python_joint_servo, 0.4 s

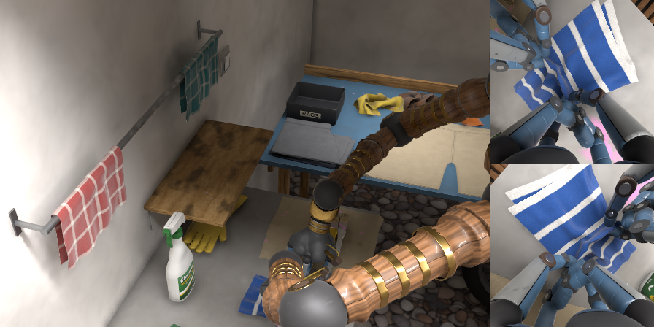R joints 44 49 -106 116 43 -74 78, 521 52 927, 14 34 -93, 99 -5 13, 0, tips 0 -3 173, -25 0 111, 8 13 180, 18 0 144. L joints 51 89 -130 118 70 -36 73, 532 163 935, 6 -34 -94, -100 -2 -6, 0, tips 0 5 175, -27 0 110, 5 -14 182, 12 0 139. Torso joints 505. Base. Camera 279 1205 2206, 26 -76 -59, -95 -32 -1
right.servo_j([0.762, 0.848, -1.848, 2.018, 0.751, -1.295, 1.354])
right.gripper.move(0.000)
right.move_thumb(0.000, -0.003, 0.173)
right.move_index(-0.025, 0.000, 0.111)
right.move_middle(0.008, 0.013, 0.180)
right.move_ring(0.018, 0.000, 0.144)
left.servo_j([0.895, 1.548, -2.270, 2.064, 1.216, -0.630, 1.278])
left.gripper.move(0.000)
left.move_thumb(0.000, 0.005, 0.175)
left.move_index(-0.027, 0.000, 0.110)
left.move_middle(0.005, -0.014, 0.182)
left.move_ring(0.012, 0.000, 0.139)
torso.move(0.505)
base.move(0.000, 0.000, 0.000)

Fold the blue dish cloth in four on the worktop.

right.servo_j([0.737, 0.865, -1.809, 2.015, 0.809, -1.325, 1.338])
right.move_thumb(0.000, -0.002, 0.173)
right.move_index(-0.026, 0.000, 0.114)
right.move_middle(0.007, 0.009, 0.178)
right.move_ring(0.026, 0.000, 0.134)
left.servo_j([0.900, 1.568, -2.260, 2.079, 1.242, -0.633, 1.260])
left.move_thumb(0.000, 0.001, 0.172)
left.move_index(-0.026, 0.000, 0.114)
left.move_middle(0.005, -0.008, 0.179)
left.move_ring(0.018, 0.000, 0.129)
